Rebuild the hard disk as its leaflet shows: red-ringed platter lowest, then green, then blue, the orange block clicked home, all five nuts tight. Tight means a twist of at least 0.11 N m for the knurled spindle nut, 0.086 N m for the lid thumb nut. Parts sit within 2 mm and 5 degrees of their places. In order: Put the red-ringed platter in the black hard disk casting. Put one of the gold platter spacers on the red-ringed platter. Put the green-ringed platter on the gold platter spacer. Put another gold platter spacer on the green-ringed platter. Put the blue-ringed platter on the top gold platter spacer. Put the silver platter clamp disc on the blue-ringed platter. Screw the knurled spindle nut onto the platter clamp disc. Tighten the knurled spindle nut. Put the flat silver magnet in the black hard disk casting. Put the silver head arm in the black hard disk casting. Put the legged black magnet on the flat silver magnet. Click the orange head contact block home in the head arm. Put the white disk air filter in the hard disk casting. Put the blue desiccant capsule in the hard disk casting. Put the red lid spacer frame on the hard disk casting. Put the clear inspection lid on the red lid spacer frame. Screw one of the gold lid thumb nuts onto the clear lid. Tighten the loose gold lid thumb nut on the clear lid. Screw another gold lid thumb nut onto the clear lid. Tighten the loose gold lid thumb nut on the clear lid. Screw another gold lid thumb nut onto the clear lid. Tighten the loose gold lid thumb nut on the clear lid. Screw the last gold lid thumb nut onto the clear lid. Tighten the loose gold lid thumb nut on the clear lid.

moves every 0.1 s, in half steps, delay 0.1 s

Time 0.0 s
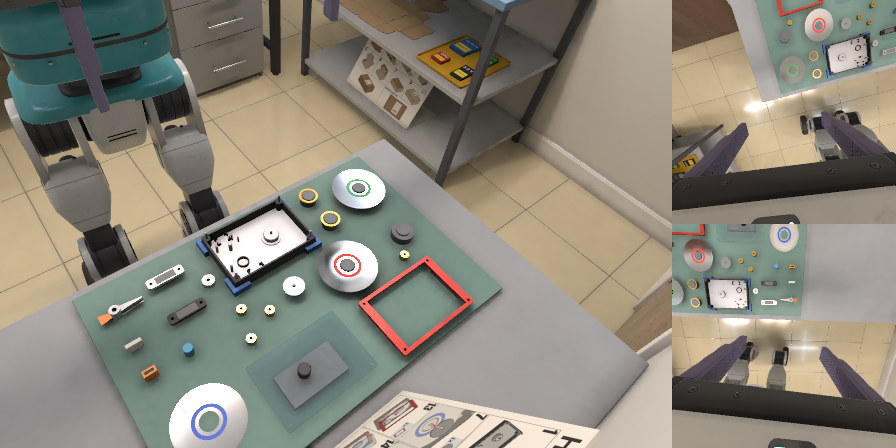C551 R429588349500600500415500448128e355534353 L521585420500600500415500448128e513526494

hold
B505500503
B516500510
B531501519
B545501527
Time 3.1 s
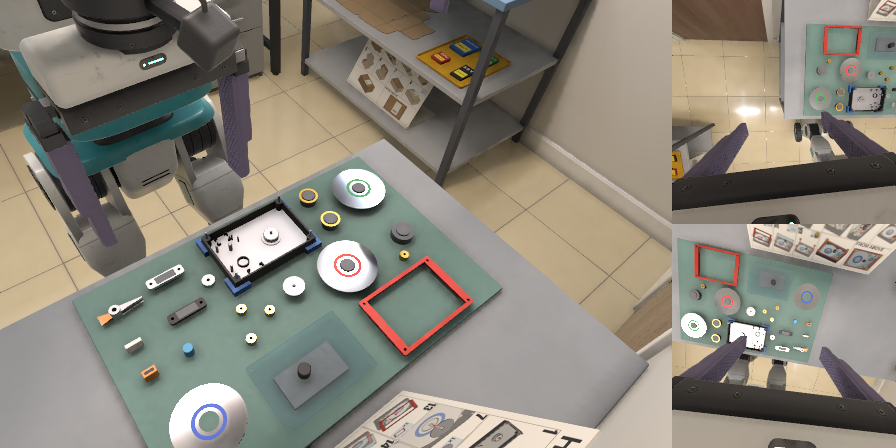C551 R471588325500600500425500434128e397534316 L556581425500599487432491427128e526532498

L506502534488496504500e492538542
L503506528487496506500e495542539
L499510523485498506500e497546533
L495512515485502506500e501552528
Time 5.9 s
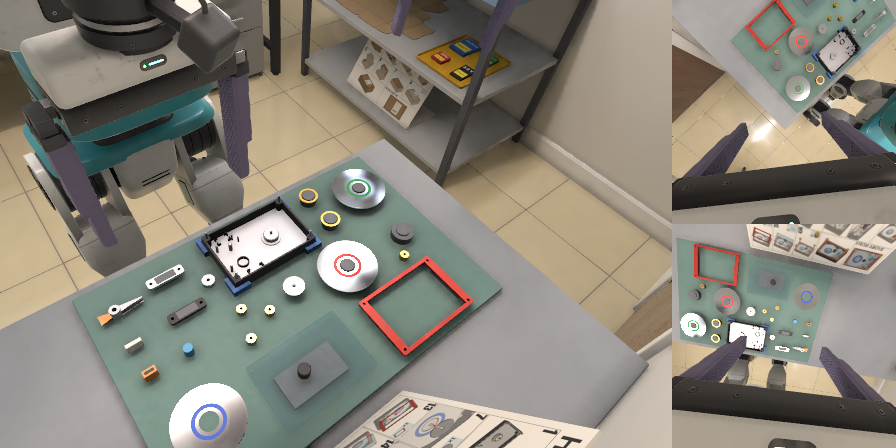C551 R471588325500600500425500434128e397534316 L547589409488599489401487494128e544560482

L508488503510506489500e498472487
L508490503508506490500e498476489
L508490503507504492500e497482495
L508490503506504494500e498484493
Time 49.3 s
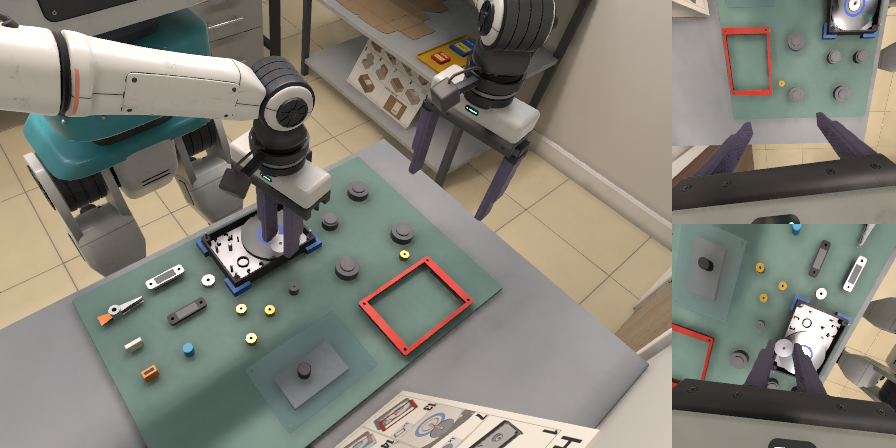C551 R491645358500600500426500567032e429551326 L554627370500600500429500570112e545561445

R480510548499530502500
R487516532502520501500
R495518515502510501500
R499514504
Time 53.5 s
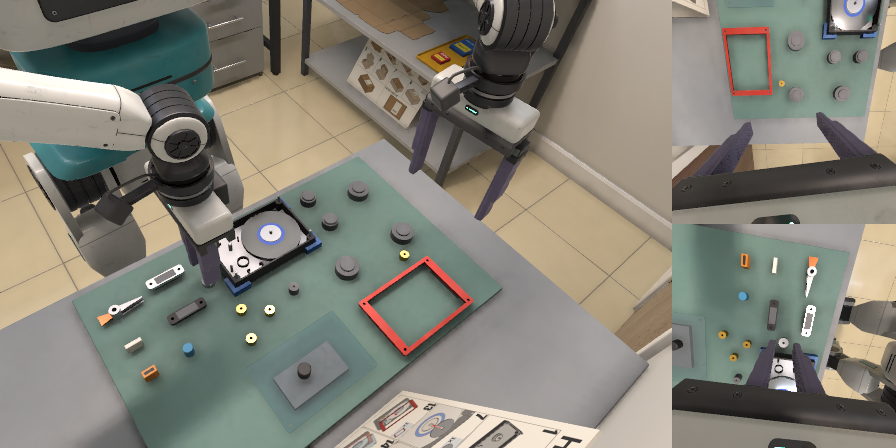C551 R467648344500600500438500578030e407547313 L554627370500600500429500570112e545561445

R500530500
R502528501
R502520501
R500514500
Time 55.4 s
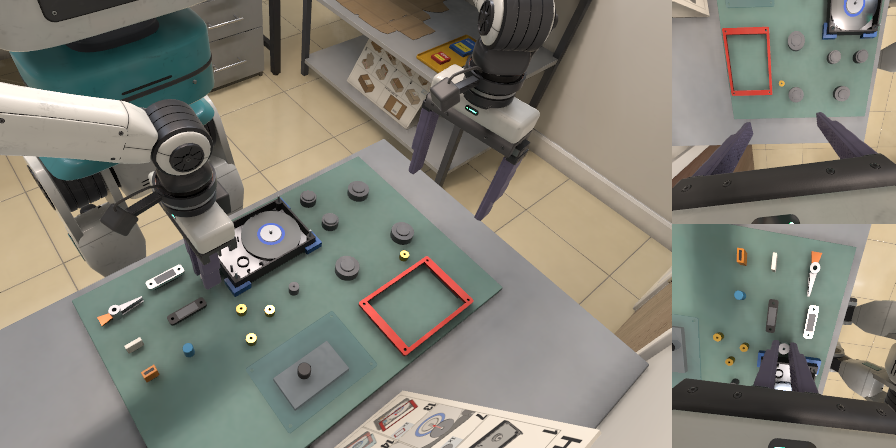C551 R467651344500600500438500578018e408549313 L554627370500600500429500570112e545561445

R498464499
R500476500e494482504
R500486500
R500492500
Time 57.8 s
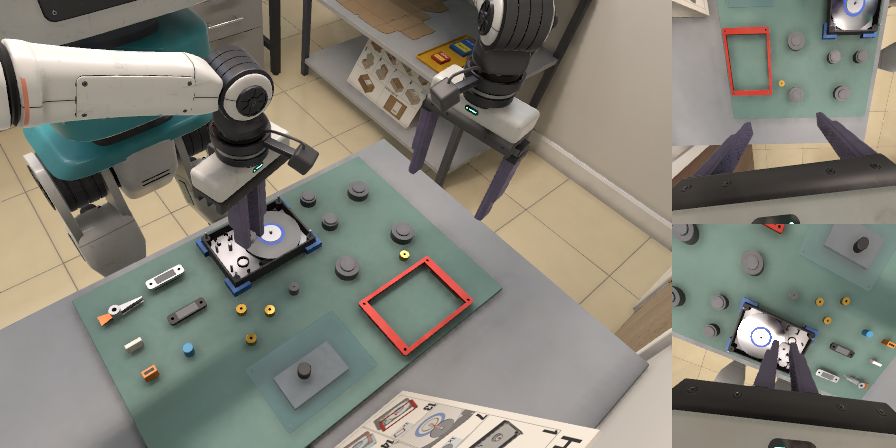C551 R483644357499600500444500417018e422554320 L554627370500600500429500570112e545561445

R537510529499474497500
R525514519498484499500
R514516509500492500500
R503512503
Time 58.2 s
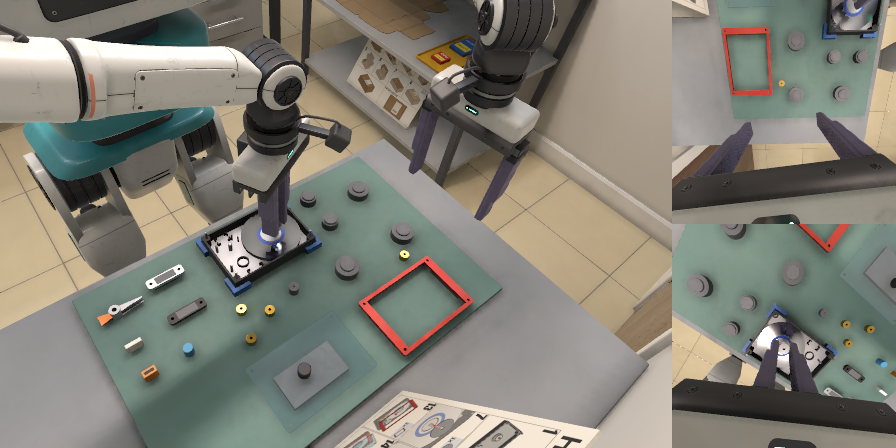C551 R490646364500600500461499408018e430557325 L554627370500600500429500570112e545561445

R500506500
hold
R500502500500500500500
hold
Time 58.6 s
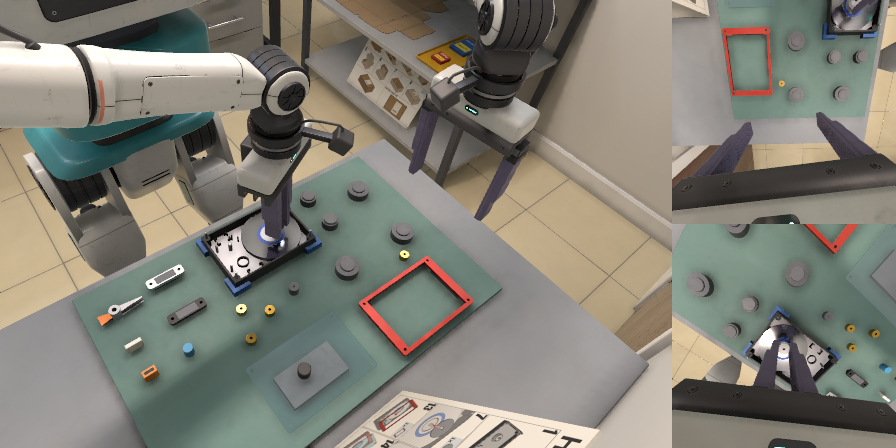C551 R491648365500600500462500407018e431558326 L554627370500600500429500570112e545561445

hold
R490500503
R483500507
R485500506
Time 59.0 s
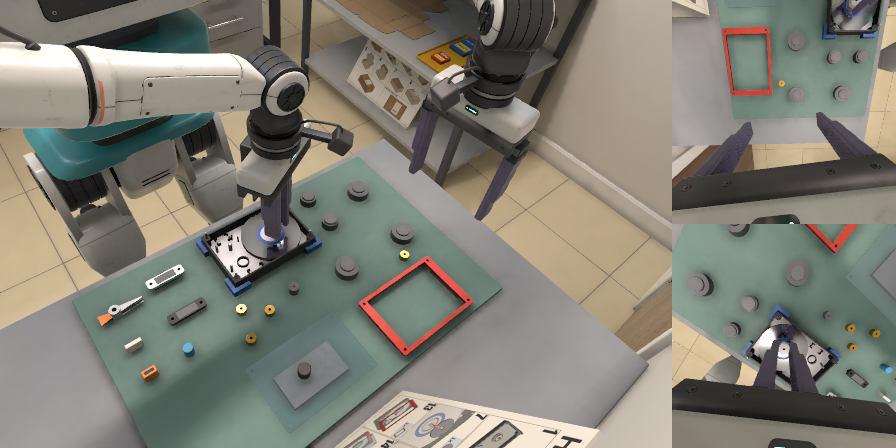C551 R490648365500600500463500407018e430558325 L554627370500600500429500570112e545561445

R493502502
R497506501
R499510502
R500512500
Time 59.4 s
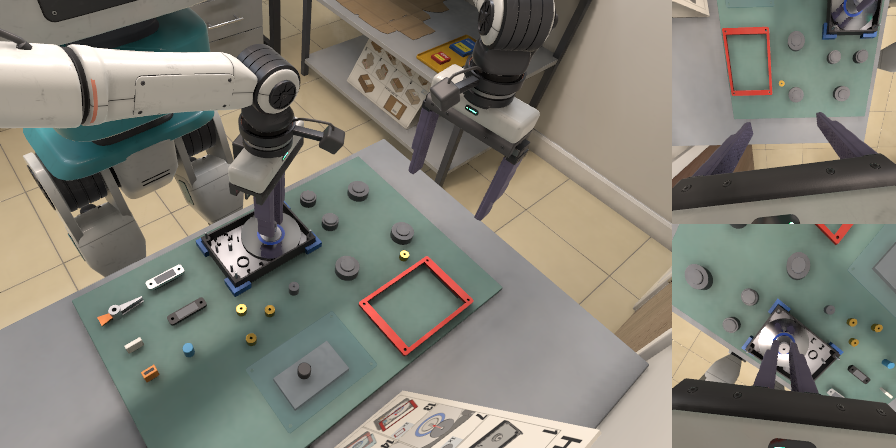C551 R488649366500600500463500407018e430558325 L554627370500600500429500570112e545561445

R500512500
R500508500
R500506500
hold
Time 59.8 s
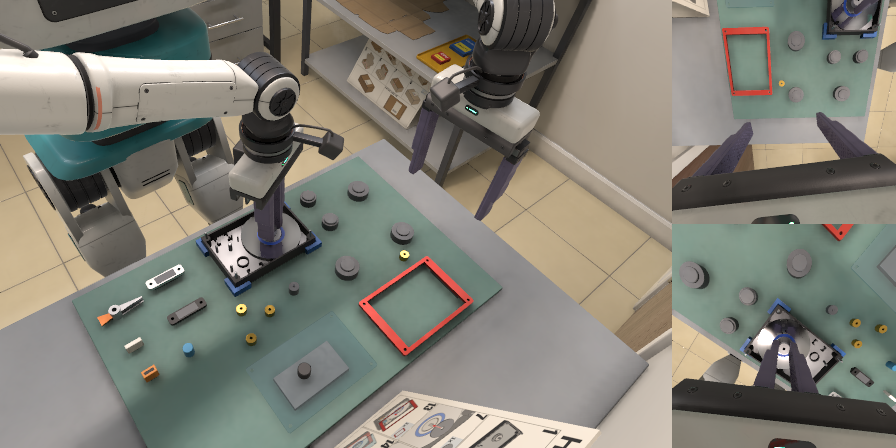C551 R488651366500600500463500407018e430559325 L554627370500600500429500570112e545561445

hold
R500504500500546500500
R500504500500592500500e503488505
R500504500500608500500
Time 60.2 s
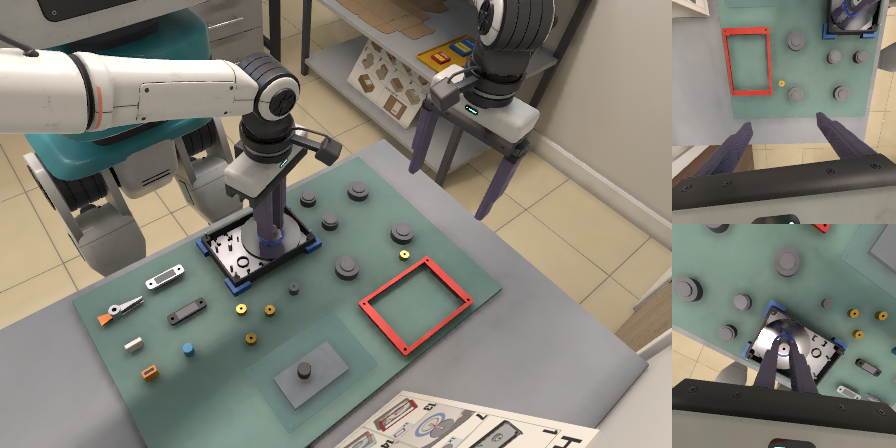C551 R488651366500600500442500419018e430559325 L554627370500600500429500570112e545561445

R500504500500610500500
R500504500500610500500
R500502500500610500500e504484508
R500502500500612500500
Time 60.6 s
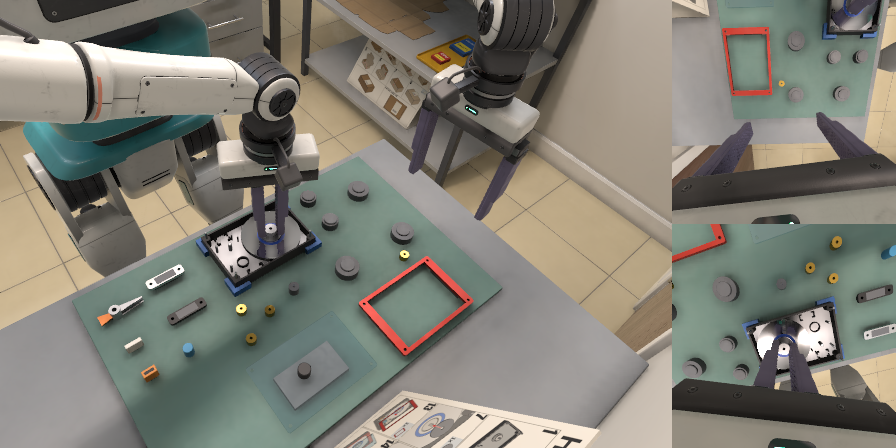C551 R488651366500600500401500487018e431556326 L554627370500600500429500570112e545561445

R500502500500612500500
R500502500500610500500
R500502500500608500500
R500502500500608500500e506478513
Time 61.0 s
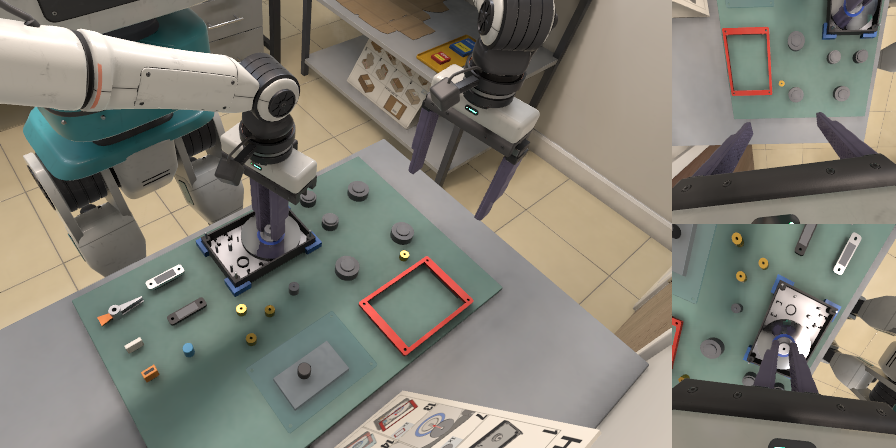C551 R488651366500600500425500566018e431553327 L554627370500600500429500570112e545561445

R500502500500610500500
R500502500500610500500
R500502500500610500500
R500502500500610500500
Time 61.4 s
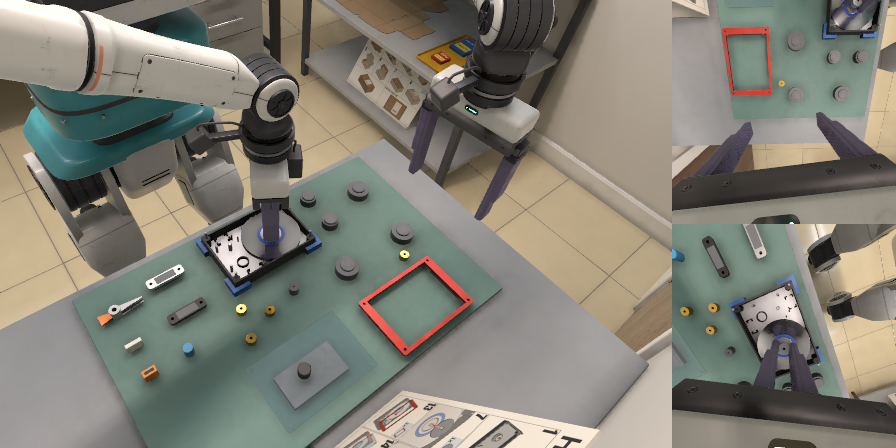C551 R488651366500600500498500600018e432548330 L554627370500600500429500570112e545561445

R500502500500610500500e508476520
R500502500500608500500
R500502500500608500500
R500502500500610500500
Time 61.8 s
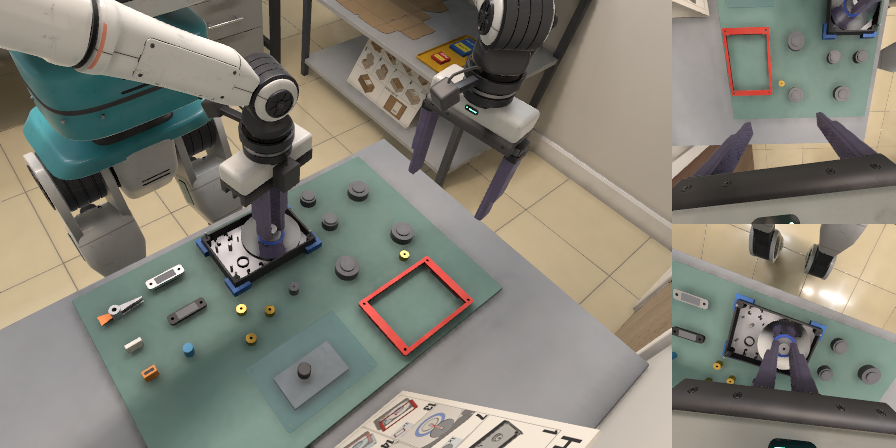C551 R488651366500600500579500561018e433542335 L554627370500600500429500570112e545561445

R500502500500610500500
R500502500500610500500
R500502500500610500500e505488516
R500502500500608500500
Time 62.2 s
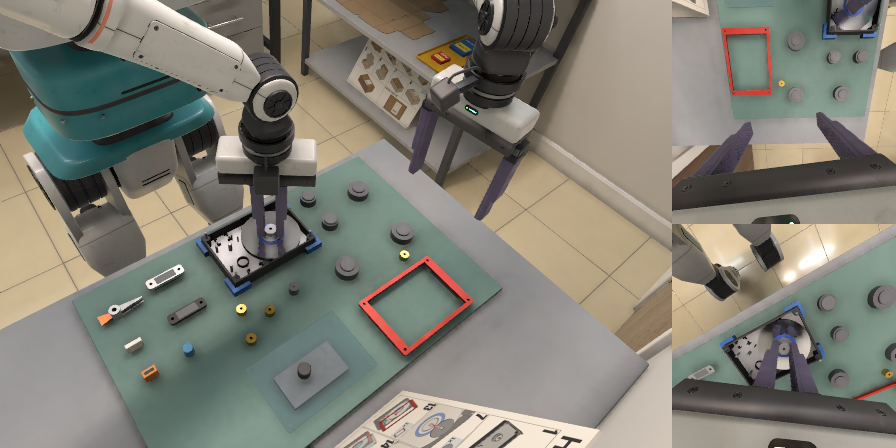C551 R488651366500600500600500493018e435538339 L554627370500600500429500570112e545561445

R500502500502602501510
R500502500500564500506
hold
R500502500500502500500
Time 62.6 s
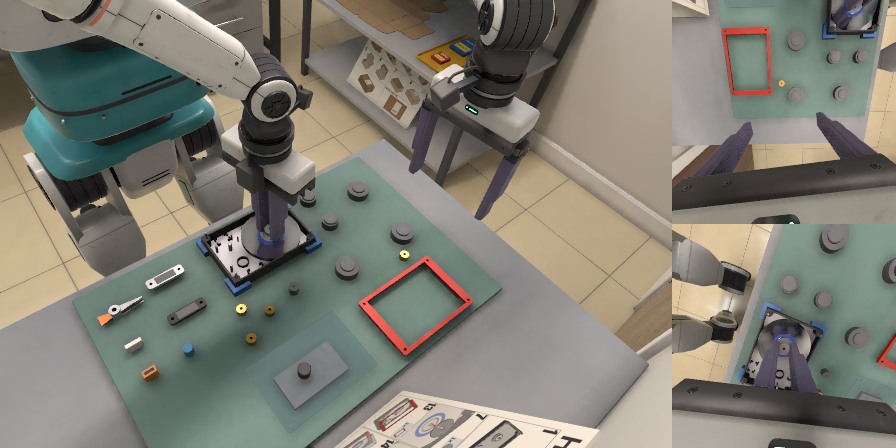C551 R488651366500600500578500438028e435535343 L554627370500600500429500570112e545561445

hold
hold
R500500500500492500500
R500500500500454500500
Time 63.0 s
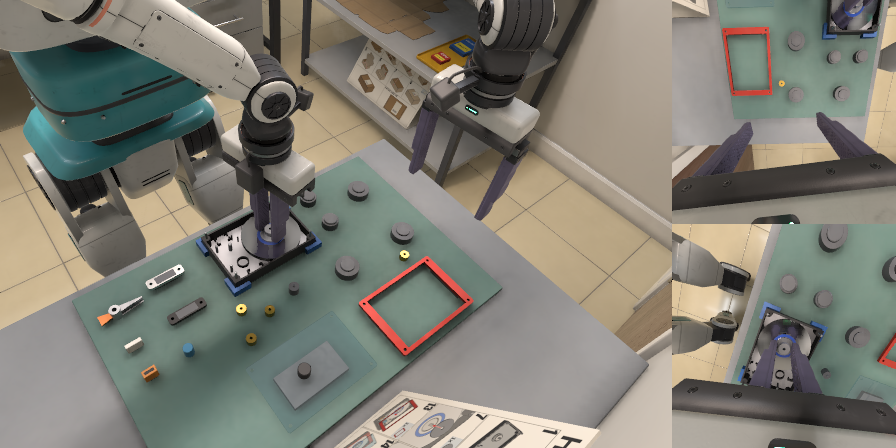C551 R488651366500600500579500439024e435535342 L554627370500600500429500570112e545561445

R500500500500412500500
R500500500500394500500
R500500500500390500500
R500500500500390500500
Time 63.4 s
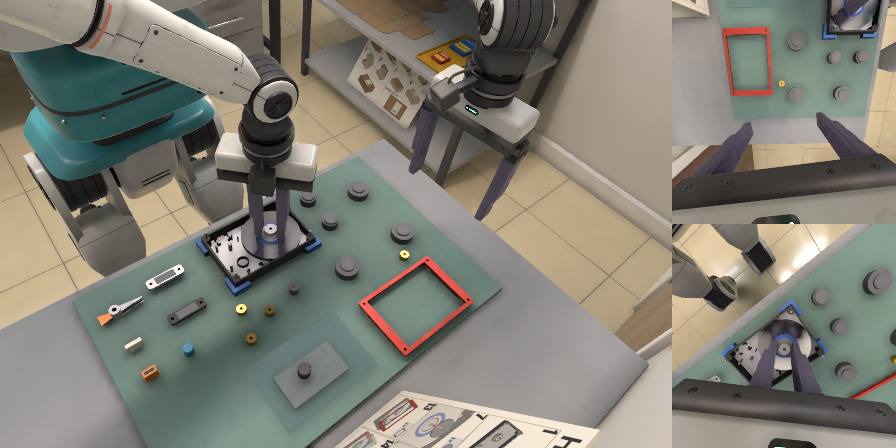C551 R488651366500600500600500499024e434539338 L554627370500600500429500570112e545561445

R500500500500390500500
R500500500500390500500
R500500500500392500500
R500500500500392500500
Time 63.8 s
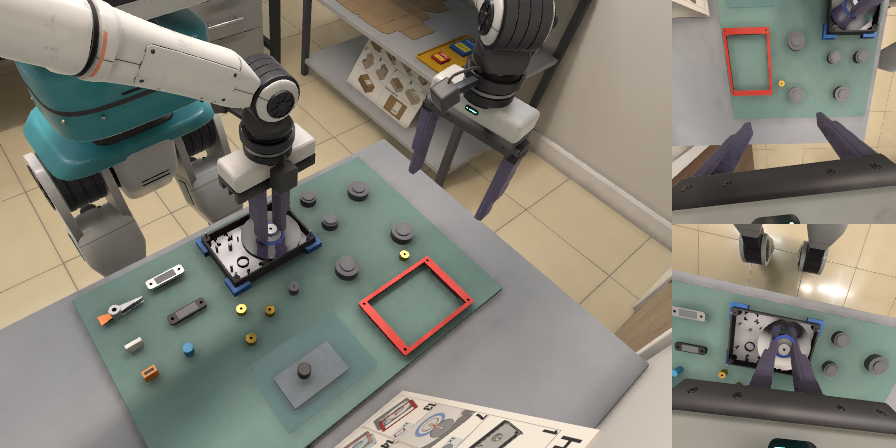C551 R488651366500600500560500580024e433546332 L554627370500600500429500570112e545561445

R502500501500390500500
R500500500500390500500e496518488
R500500500500390500500
R500500500501390498500
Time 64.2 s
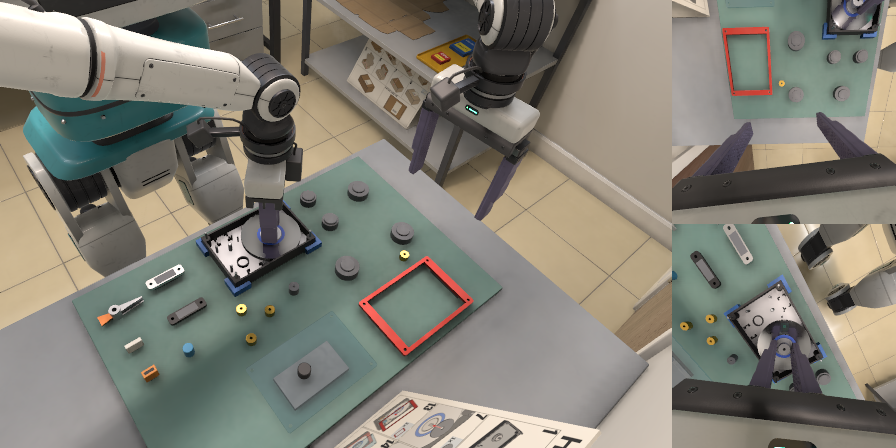C551 R488651366500600500491500600024e432550329 L554627370500600500429500570112e545561445

R500502500502392501500
R500500500500392500500e499512496
R500500500500390500500
R500500500500390500500
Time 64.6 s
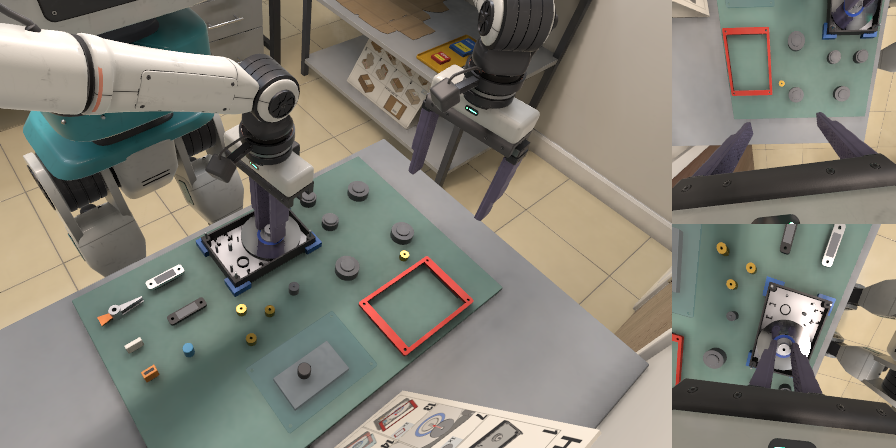C551 R488651366500600500420500561024e431554327 L554628370500600500429500570112e545561445

R500500500500390500500
R500500500500390500500
R500500500500390500500
R500500500500392500500e499506497
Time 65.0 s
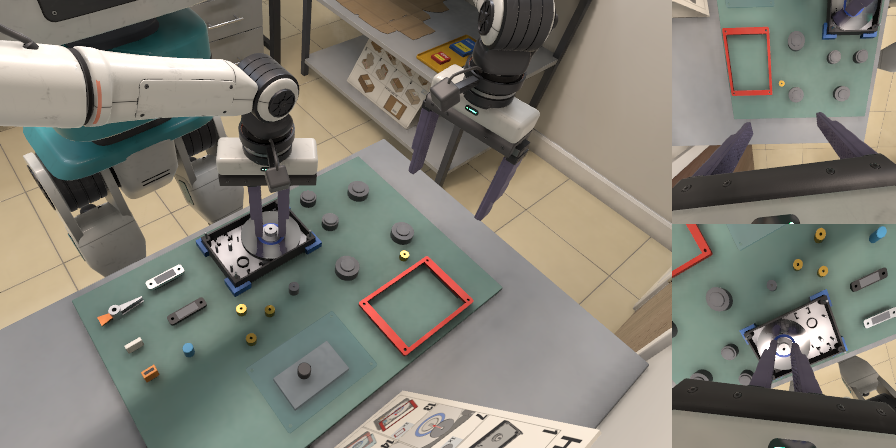C551 R488651366500600500402500481024e430557325 L554627370500600500429500570112e545561445

R500500500500392500500
R500500500500390500500
R500502500500390500500
R500500500500390500500
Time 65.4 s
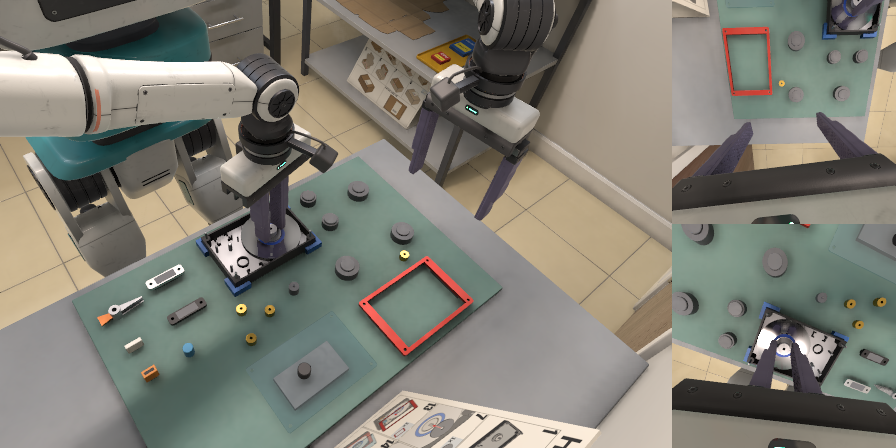C551 R488651366500600500447500415024e430560324 L554627370500600500429500570112e545561445

R500500500500390500500
R500500500498390499500e502506501
R500500500500398500500
R500500500500436500500
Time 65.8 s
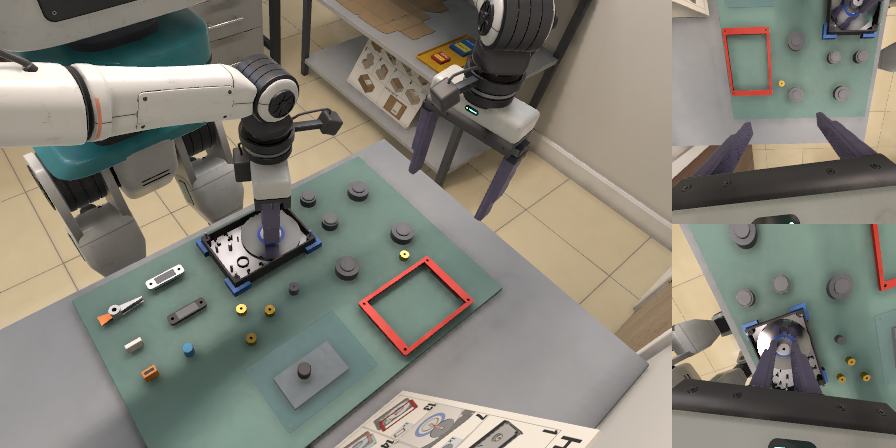C551 R488651366500600500527500404024e429562324 L554627370500600500429500570112e545561445

hold
hold
R500500500500500500476
hold
hold
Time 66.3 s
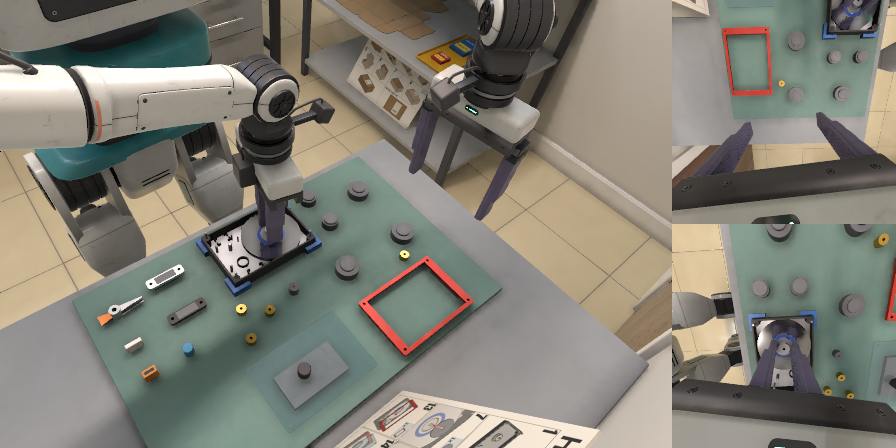C551 R488651366500600500545500411024e429563324 L554627370500600500429500570112e545561445

hold
hold
hold
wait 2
R500500500500546500500
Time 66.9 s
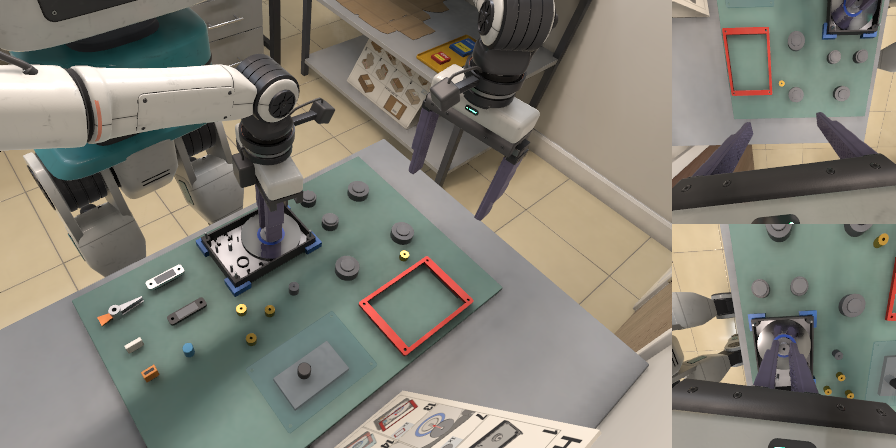C551 R488651366500600500545500411018e429563324 L554627370500600500429500570112e545561445

R500500500500592500500e504486506
R500500500500608500500
R500500500500610500500
R500500500500610500500
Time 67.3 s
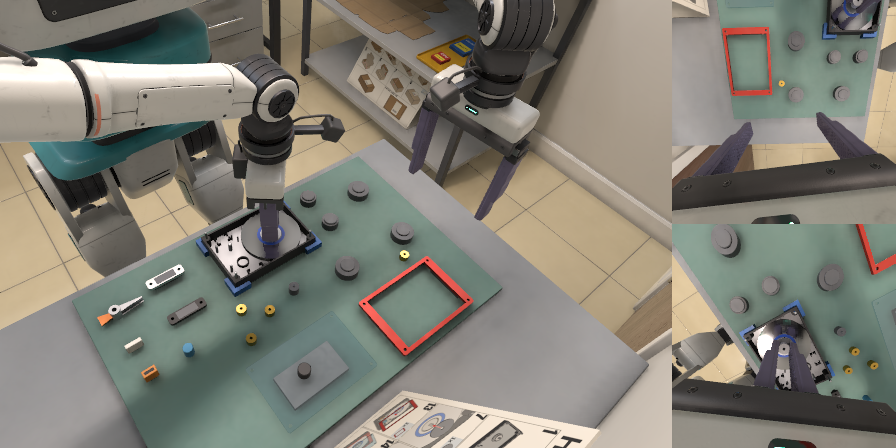C551 R488651366500600500491500400018e430561324 L554627370500600500429500570112e545561445

R500500500500610500500
R500500500500610500500
R500500500500610500500e503486505
R500500500500610500500
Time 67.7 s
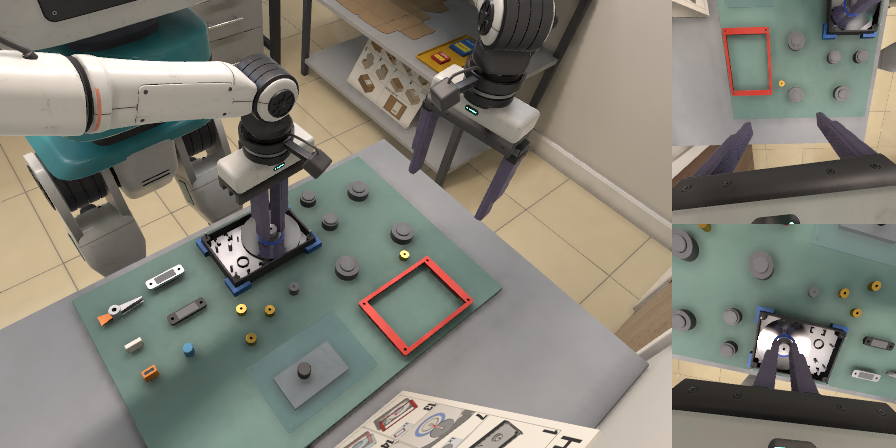C551 R488651366500600500414500448018e430558325 L554627370500600500429500570112e545561445

R500500500500610500500
R500500500500610500500
R500500500502610501500e504484508
R500500500502610501500
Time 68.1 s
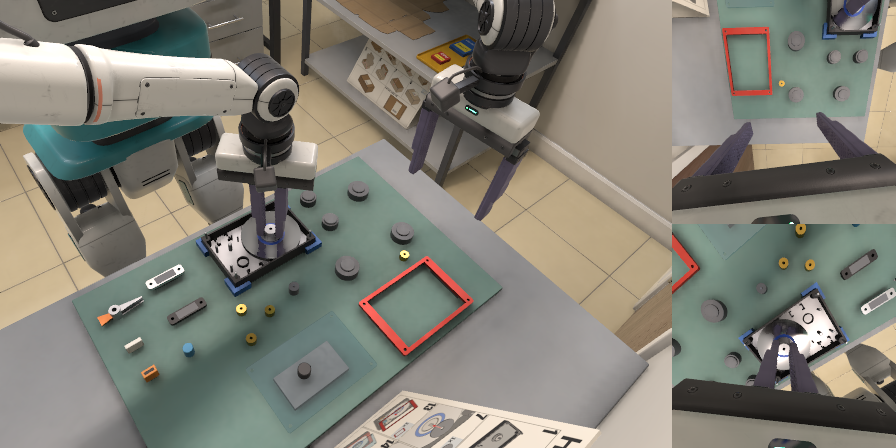C551 R488651366500600500402500519018e431557326 L554627370500600500429500570112e545561445

R500500500500608500500
R500500500500608500500
R500500500499610502500
R500500500499610502500e506480513
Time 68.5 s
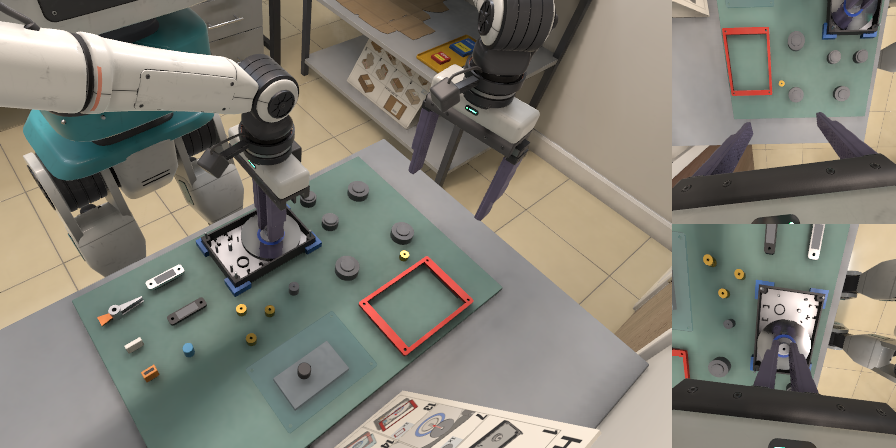C551 R488651366500600500457500590018e431552328 L554627370500600500429500570112e545561445

R500500500500610500500
R500500500500610500500
R500500500500610500500
R500500500500610500500e505474516
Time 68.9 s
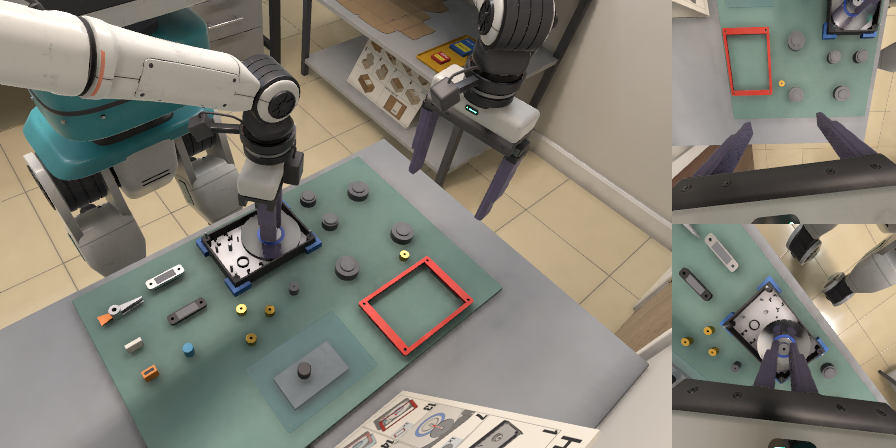C551 R488651366500600500528500596018e432549330 L554627370500600500429500570112e545561445

R500500500500610500500
R500500500500608500500
R500500500500608500500
R500500500499610502500
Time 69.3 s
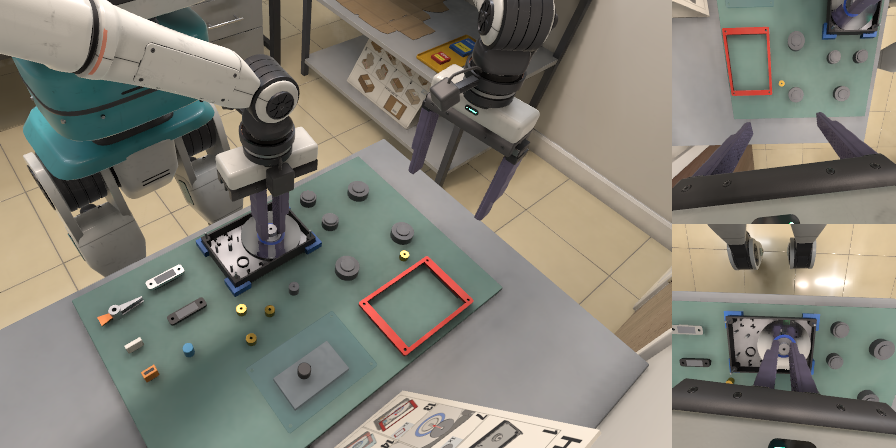C551 R488651366500600501590500544018e433544333 L554627370500600500429500570112e545561445

R500500500499610502500
R500500500500610500500
R500500500500602500510
R500500500499564502506
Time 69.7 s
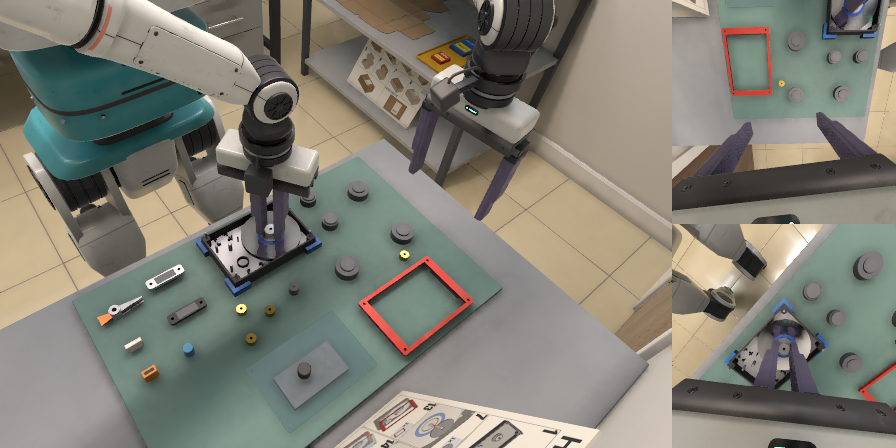C551 R488651366500600501593500463018e434539338 L554627370500600500429500570112e545561445

hold
hold
hold
hold
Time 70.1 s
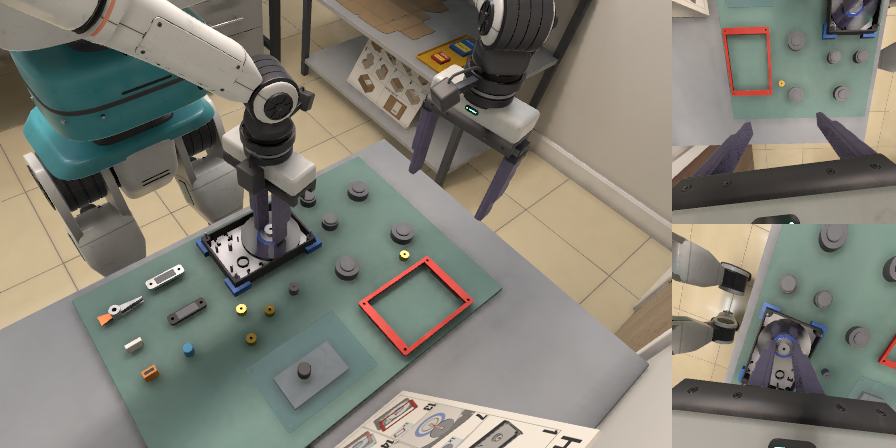C551 R488651366500600500578501438024e435537341 L554627370500600500429500570112e545561445

R500500500500492500500
R500500500500454500500
R500500500500412500500
R498500499500394500500
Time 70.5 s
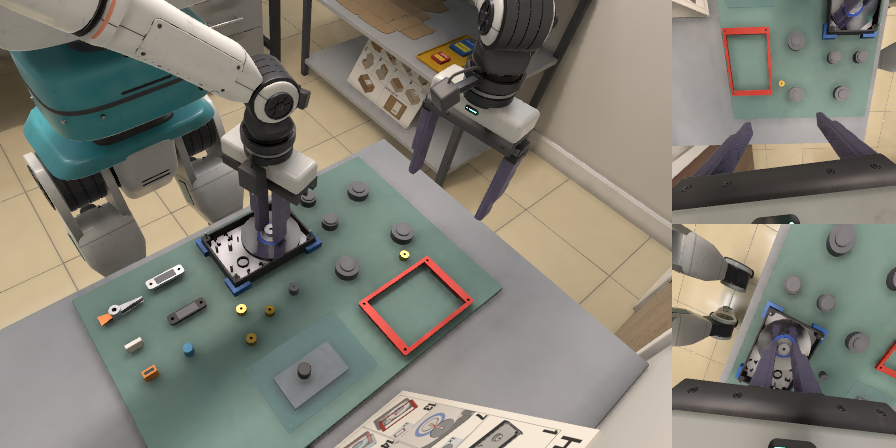C551 R488651366500600500587501451024e435538339 L554627370500600500429500570112e545561445

R500500500501392498500
R500502500501390498500
R500502500500390500500
R500500500500390500500
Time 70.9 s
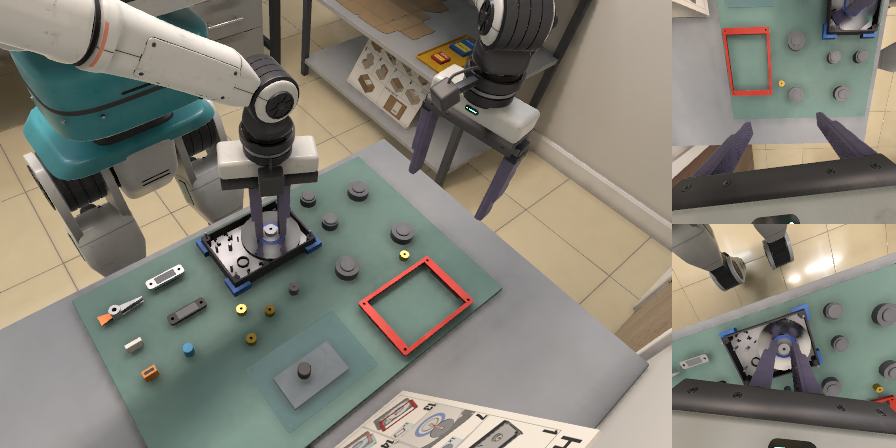C551 R488651366500600500595500530024e433544334 L554627370500600500429500570112e545561445

R500500500500392500500e496516488
R500500500500392500500
R500500500500390500500
R500500500501390498500
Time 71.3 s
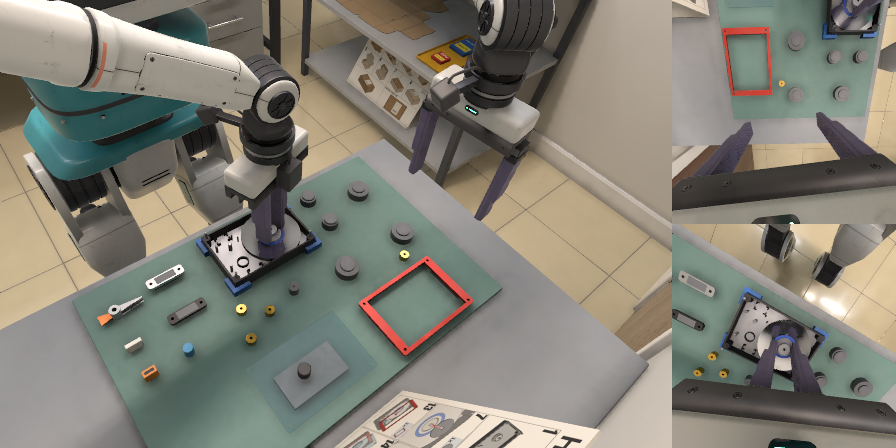C551 R488652366500600500542500591024e432548331 L554627370500600500429500570112e545561445

R500500500500390500500
R500500500500390500500
R500500500500392500500
R500500500500392500500e499512496
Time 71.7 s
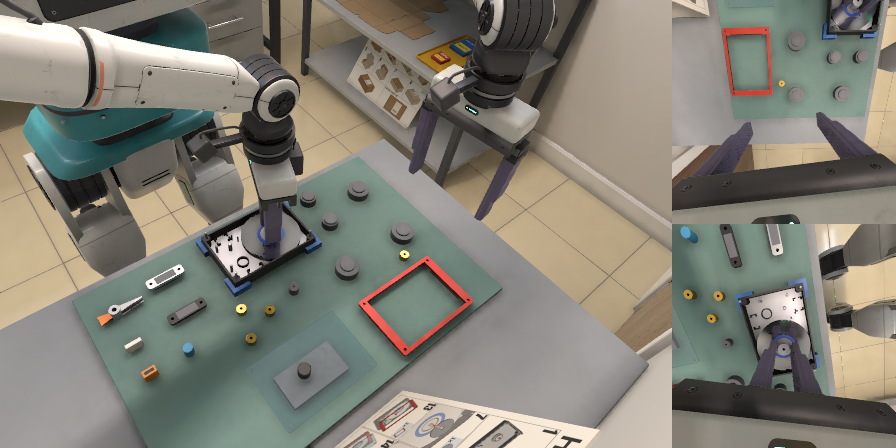C551 R488651366500600500461500592024e431553328 L554627370500600500429500570112e545561445

R502500501500390500500
R500500500500390500500
R498502499500390500500
R500500500500390500500
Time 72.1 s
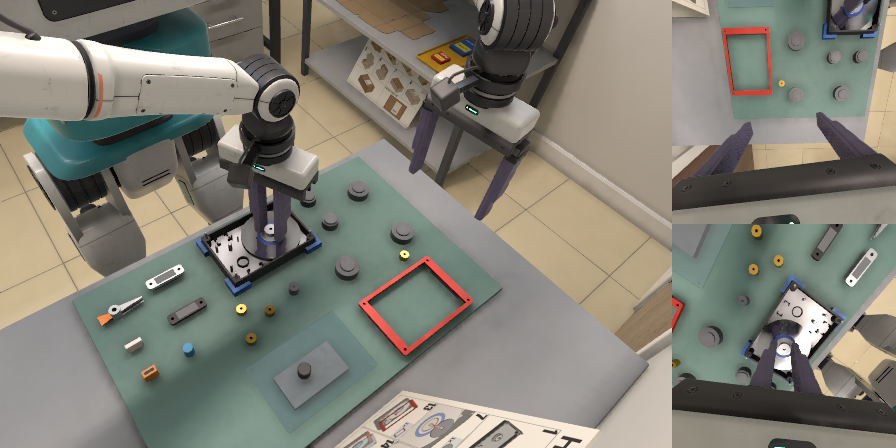C551 R488651366500600500406500533024e431556326 L554627370500600500429500570112e545561445

R500500500500390500500
R500500500500390500500e499508497
R500500500500392500500
R500500500500392500500
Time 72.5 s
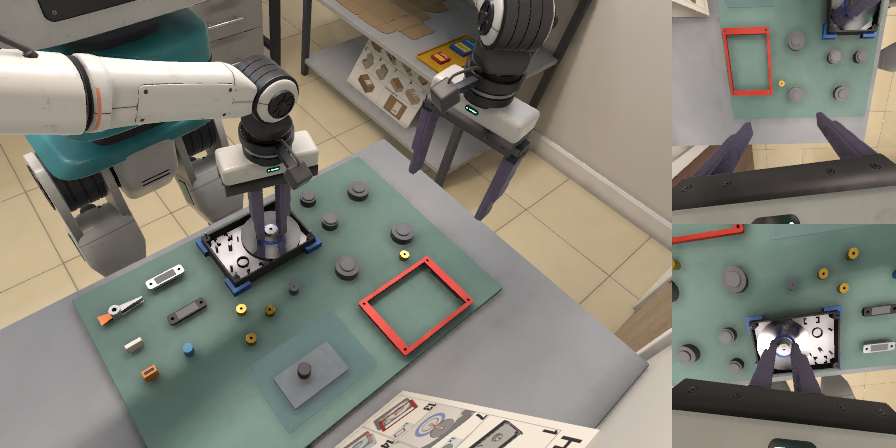C551 R488651366500600500412500452024e430559325 L554628370500600500429500570112e545561445

R500500500500390500500
R500500500500390500500
R500500500500390500500e502504501
R500500500498390499500
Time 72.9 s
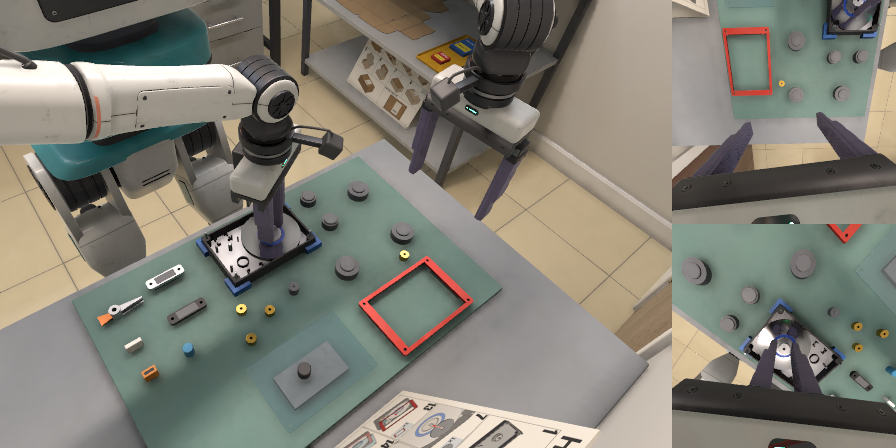C551 R488651366500600501486501401024e429562324 L554627370500600500429500570112e545561445

R500500500498398499500
R500500500500436500500
hold
hold
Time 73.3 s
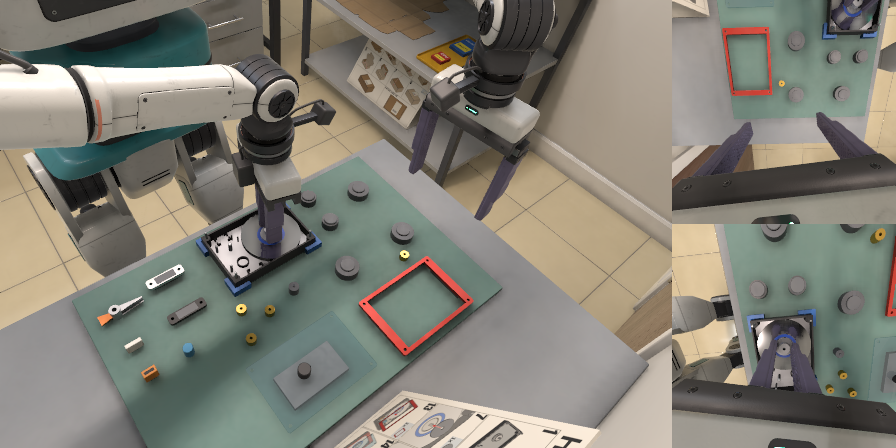C551 R488651366500600500544500410024e429563324 L554627370500600500429500570112e545561445

R500500500500500500476
hold
hold
hold
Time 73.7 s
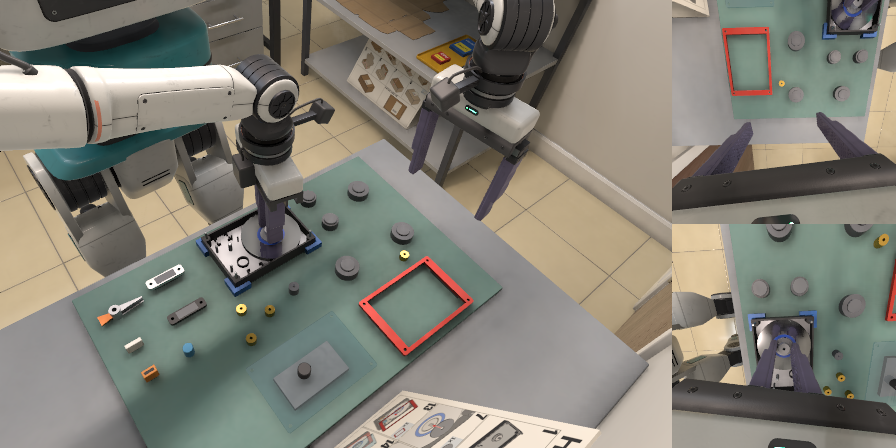C551 R488651366500600500545500411021e429563324 L554627370500600500429500570112e545561445

hold
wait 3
R500500500500548500500
R500500500500594500500
R500500500499608502500e504488506
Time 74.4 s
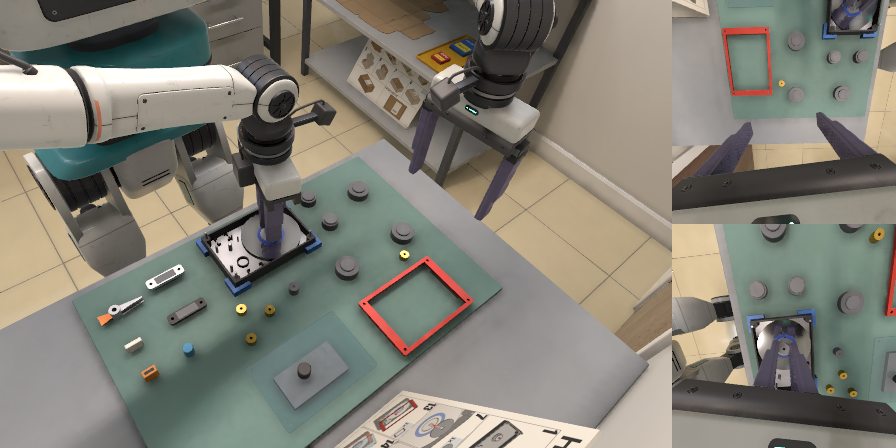C551 R488651366500600500531500405018e429563324 L554627370500600500429500570112e545561445

R500500500499608502500
R500500500500610500500
R500500500500610500500
R500500500500610500500
